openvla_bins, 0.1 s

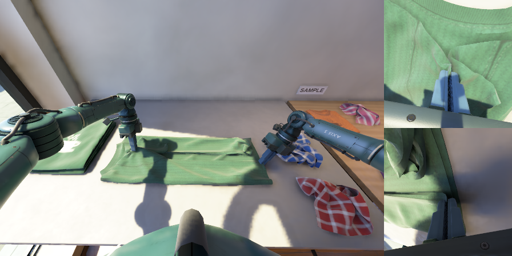R 297 138 613, -41 79 46, 91 32 27, 3. L -259 87 657, 1 92 39, 0 -39 92, 3. Base. Head 0 41. Camera 1338, 0 -75 -66

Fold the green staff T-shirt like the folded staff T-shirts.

128 128 128 128 128 128 46 128 128 128 128 128 128 45 128 128 128 128 128
